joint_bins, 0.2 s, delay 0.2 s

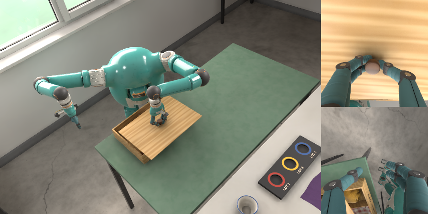R joints 150 114 -98 120 -66 106 18, 358 -389 191, 0 0 -100, -94 -34 0, 54, tips 0 -36 145, 12 35 146, -12 35 146. L joints 119 52 -65 102 -77 100 18, 469 65 136, 1 0 -100, 48 -87 1, 13, tips 0 15 143, 12 -13 145, -12 -17 145. Torso joints 389. Base. Camera 1526 -9 1368, -69 6 -72, 23 97 -13

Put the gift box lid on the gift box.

128 128 128 128 128 127 128 109 128 128 128 128 128 128 128 128 128 131 121 127 140 129 124 145 0 128 128 128 128 128 128 128 128 128 129 128 128 128
